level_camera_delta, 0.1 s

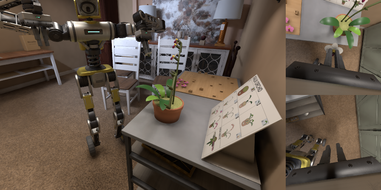R -472 78 675, 7 99 -13, -51 -7 -86, 19. L 27 147 862, 24 91 -33, -58 -14 -80, 10. Base. Camera 1244, 0 46 89, 100 0 0

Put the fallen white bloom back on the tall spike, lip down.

R500500500 L501500500500500500490 B522500558
